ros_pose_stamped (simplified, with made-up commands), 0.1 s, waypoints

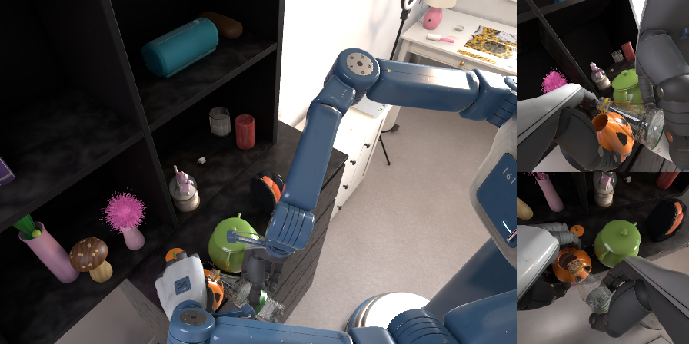R 847 108 101, 26 56 -78, 5 -82 -57, 50, tips 22 27 177, 30 98 178, 5 99 178, -18 96 172, -40 94 155. L 968 67 94, -4 -25 -97, -29 93 -23, 93, tips 22 -7 177, 30 -121 178, 6 -122 178, -17 -117 173, -39 -119 155. Camera 867 450 956, -8 -66 -75, -99 11 0
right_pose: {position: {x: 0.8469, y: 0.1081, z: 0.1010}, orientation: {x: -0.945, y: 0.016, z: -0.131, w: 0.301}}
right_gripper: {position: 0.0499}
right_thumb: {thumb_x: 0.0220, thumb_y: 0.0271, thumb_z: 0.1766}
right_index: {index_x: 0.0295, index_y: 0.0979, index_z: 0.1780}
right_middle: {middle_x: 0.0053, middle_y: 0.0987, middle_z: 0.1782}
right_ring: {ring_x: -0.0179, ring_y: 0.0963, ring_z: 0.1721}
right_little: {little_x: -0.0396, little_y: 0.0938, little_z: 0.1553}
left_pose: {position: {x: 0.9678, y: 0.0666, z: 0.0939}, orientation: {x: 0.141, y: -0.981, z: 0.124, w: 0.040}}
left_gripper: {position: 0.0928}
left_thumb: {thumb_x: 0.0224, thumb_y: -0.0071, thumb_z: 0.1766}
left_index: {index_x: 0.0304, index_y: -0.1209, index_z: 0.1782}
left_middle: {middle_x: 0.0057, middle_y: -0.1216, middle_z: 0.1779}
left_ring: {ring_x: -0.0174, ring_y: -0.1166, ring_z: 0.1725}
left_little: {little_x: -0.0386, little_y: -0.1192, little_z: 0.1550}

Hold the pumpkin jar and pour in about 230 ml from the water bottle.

right_pose: {position: {x: 0.8280, y: 0.0988, z: 0.1087}, orientation: {x: -0.945, y: 0.021, z: -0.119, w: 0.305}}
right_gripper: {position: 0.0357}
right_thumb: {thumb_x: 0.0226, thumb_y: 0.0472, thumb_z: 0.1728}
right_index: {index_x: 0.0292, index_y: 0.0853, index_z: 0.1752}
right_middle: {middle_x: 0.0055, middle_y: 0.0912, middle_z: 0.1760}
right_ring: {ring_x: -0.0176, ring_y: 0.0950, ring_z: 0.1721}
right_little: {little_x: -0.0395, little_y: 0.0936, little_z: 0.1553}
left_pose: {position: {x: 0.9676, y: 0.0666, z: 0.0935}, orientation: {x: 0.145, y: -0.981, z: 0.125, w: 0.042}}
left_gripper: {position: 0.0782}
left_thumb: {thumb_x: 0.0215, thumb_y: -0.0163, thumb_z: 0.1766}
left_index: {index_x: 0.0300, index_y: -0.1158, index_z: 0.1781}
left_middle: {middle_x: 0.0060, middle_y: -0.1172, middle_z: 0.1771}
left_ring: {ring_x: -0.0175, ring_y: -0.1167, ring_z: 0.1725}
left_little: {little_x: -0.0386, little_y: -0.1198, little_z: 0.1550}
